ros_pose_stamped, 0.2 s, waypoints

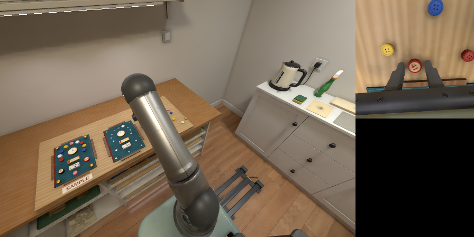R 617 -21 31, 0 0 -100, -100 -4 0, 37. Base. Camera 0 105 699, 58 -39 -72, -56 -83 0
pose: {position: {x: 0.6167, y: -0.0213, z: 0.0308}, orientation: {x: 0.720, y: -0.694, z: -0.003, w: 0.001}}
gripper: {position: 0.0368}
base: {forward: 0.0000, left: 0.0000, turn_left: 0.000}

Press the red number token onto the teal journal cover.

pose: {position: {x: 0.6166, y: -0.0214, z: 0.0316}, orientation: {x: 0.720, y: -0.694, z: -0.002, w: 0.000}}
gripper: {position: 0.0000}
base: {forward: 0.0001, left: 0.0004, turn_left: 0.000}
